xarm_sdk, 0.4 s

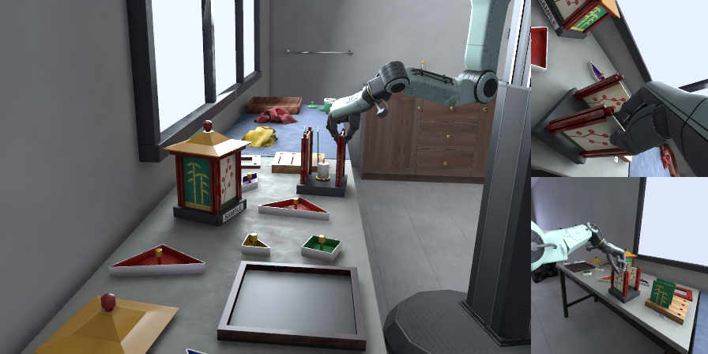R 500 -21 175, -9 -44 -90, 91 -40 11, 0, tips 19 47 149, 31 64 150, 8 66 150, -13 52 67. Base. Camera 943 1405 515, -13 -94 -30, -99 14 0
arm.set_servo_cartesian([500.5, -20.8, 174.6, 173.2, 25.7, 63.1])
arm.set_gripper_position(0)
arm.move_thumb(19.4, 47.0, 148.7)
arm.move_index(30.6, 63.6, 150.4)
arm.move_middle(7.8, 66.3, 149.9)
arm.move_ring(-13.4, 51.7, 66.9)
base.move(0.0, 0.0, 0.0)

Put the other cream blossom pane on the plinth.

arm.set_servo_cartesian([500.7, -20.7, 167.3, 173.1, 25.5, 63.1])
arm.move_thumb(21.4, 55.7, 145.9)
arm.move_index(30.1, 58.5, 148.8)
arm.move_middle(7.5, 62.5, 148.5)
arm.move_ring(-13.4, 51.7, 66.8)
base.move(-0.1, 0.0, 0.0)
